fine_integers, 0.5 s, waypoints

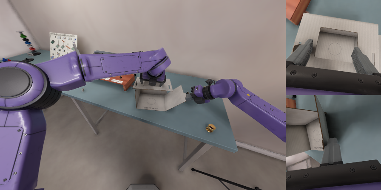R 549 -238 78, 44 55 -71, -8 -76 -64, 0. L 583 -48 170, 58 1 -81, -11 -99 -9, 94. Base. Head 0 42. Camera 134 0 480, 74 0 -67, 0 -100 0
54941,-23841,7824,-24031,3058,-5203,0,58315,-4770,16986,-29388,2092,-9377,9352,0,0,0,4,7322

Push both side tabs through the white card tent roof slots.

55798,-16816,12210,-24020,3055,-5200,12,58339,-4760,16952,-29407,2088,-9373,9351,-3,0,0,7,7305
